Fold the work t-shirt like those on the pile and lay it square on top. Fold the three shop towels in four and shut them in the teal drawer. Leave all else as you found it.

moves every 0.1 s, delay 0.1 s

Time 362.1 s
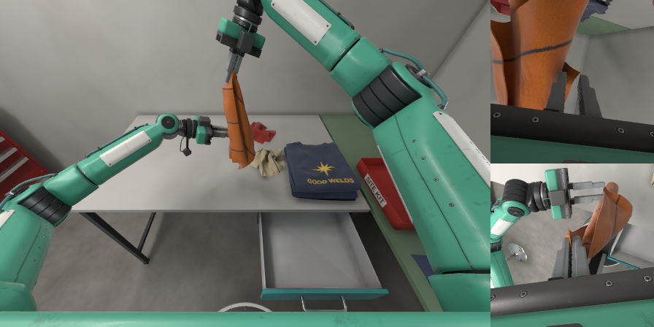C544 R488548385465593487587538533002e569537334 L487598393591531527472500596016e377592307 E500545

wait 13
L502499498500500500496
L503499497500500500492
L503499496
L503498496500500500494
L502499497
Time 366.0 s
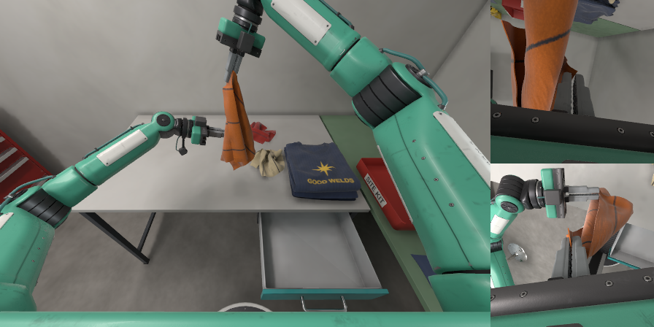C544 R488548385465593487587538533002e569537334 L483598390593531519480500598004e376593306 E500545

L489498496500509500500
L489499496500509500508
L489499497500509500500e505497506
L490499497500509500504
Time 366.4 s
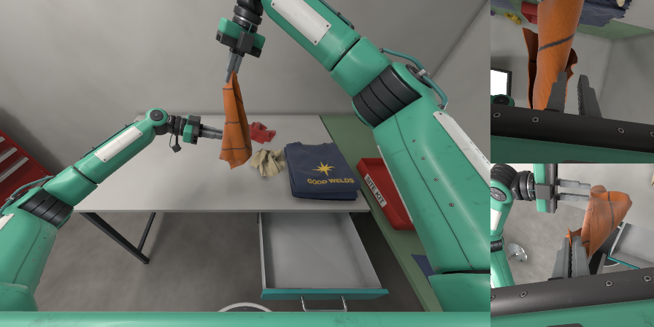C544 R488548385465593487587538533002e569537334 L478597389595531507493500600016e377594306 E500545

L491498497501508501500
L491498497501508501504
L492498497500509500500
L492499498500508500500
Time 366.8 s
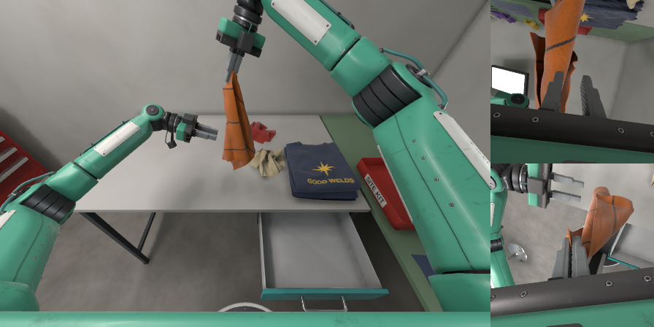C544 R488548385465593487587538533002e569536334 L473597388595531495506499600024e379592308 E500545

L494498498500507500500
L496498498500505500500
L499498498500503500500
L500499498500501500503
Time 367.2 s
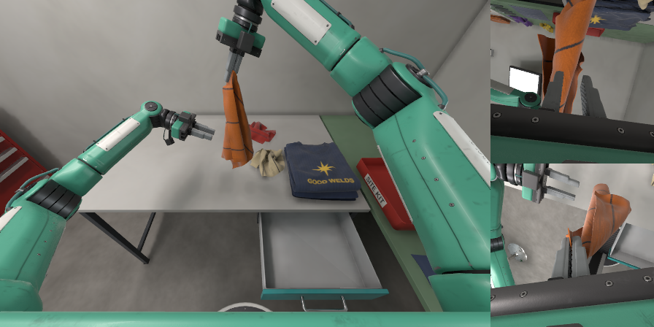C544 R488548385465593487587538533002e569536334 L470597388594531485516499599024e381592310 E500545

L501499499
L501499499
hold
hold
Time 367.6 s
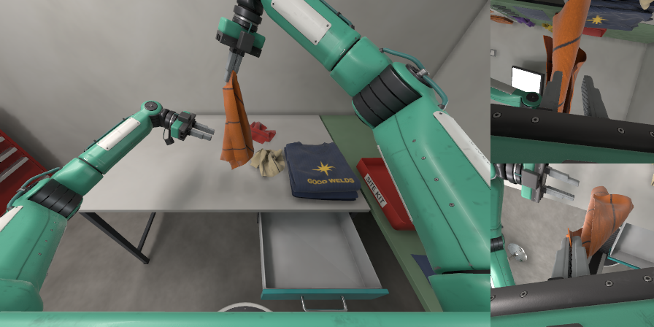C544 R488548385465593487587538533002e569536334 L470597388594531484517500599027e382592311 E500545

hold
hold
hold
hold
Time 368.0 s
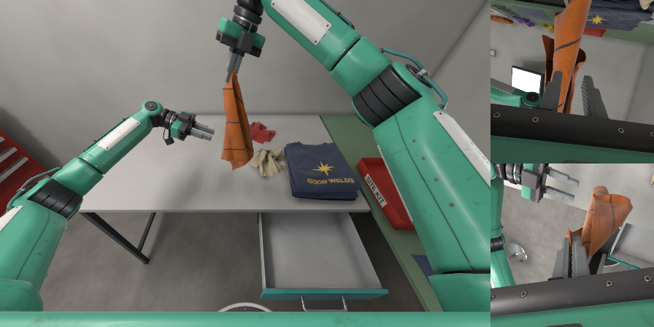C544 R488548385465593487587538533002e569536334 L470597388594531484517500599027e382592311 E500545

hold
hold
hold
hold
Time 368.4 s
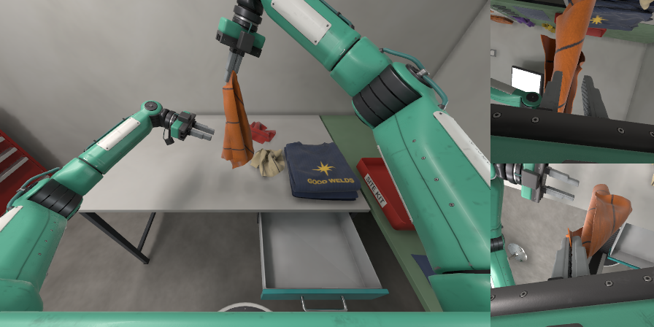C544 R488548385465593487587538533002e569536334 L470597388594531484517500599027e382592311 E500545

hold
hold
hold
hold
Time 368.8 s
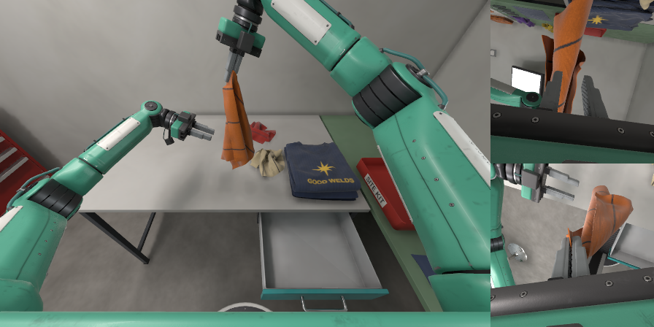C544 R488548385465593487587538533002e569536334 L470597388594531484517500599027e382592311 E500545

hold
hold
hold
hold
hold
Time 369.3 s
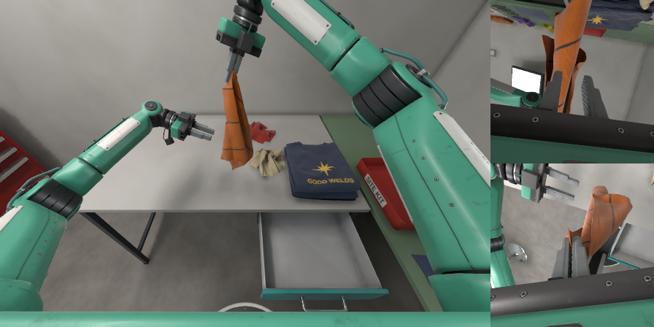C544 R488548385465593487587538533002e569536334 L470597388594531484517500599027e382592311 E500545

hold
hold
hold
hold
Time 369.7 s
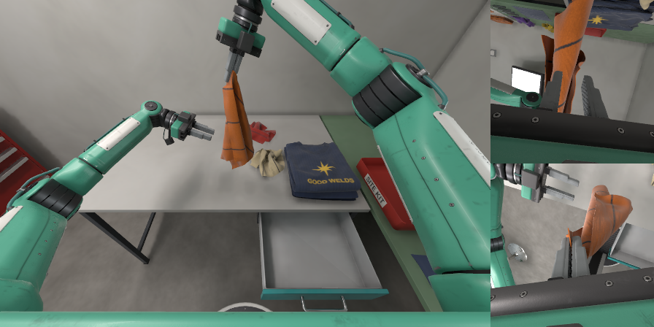C544 R488548385465593487587538533002e569536334 L470597388594531484517500599027e382592311 E500545

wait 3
L505497502
L510496506
L513496507
L514497505
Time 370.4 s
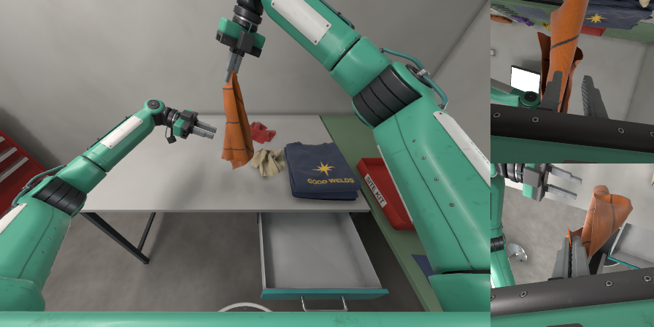C544 R488548385465593487587538533002e569536334 L472596390594531484517500599027e384591312 E500545

L515498503
L515499502
L515500500e509498507
L514501498
